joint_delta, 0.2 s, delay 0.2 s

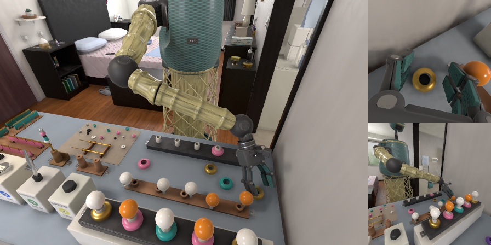R joints 76 10 75 83 35 51 74, 853 226 55, 62 29 -73, 42 -91 0, 68. Torso joints 785. Camera 1251 -50 656, -79 0 -61, 1 100 -1

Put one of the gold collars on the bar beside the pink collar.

R485494493484483488507500
